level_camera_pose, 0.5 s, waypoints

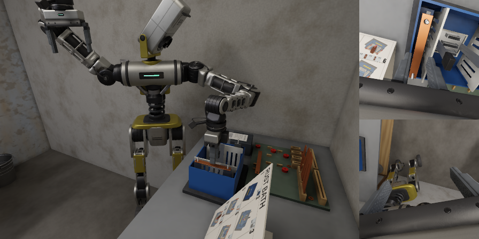R -384 36 738, 0 100 0, -100 0 -5, 110. L 121 421 612, 1 100 -1, 43 1 90, 29. Base. Camera 601, -1 39 92, 100 2 0
R404509435500600500400500495110 L530605403501600499543501590029 B500500500

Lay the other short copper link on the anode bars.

L572586421500600499584501554023
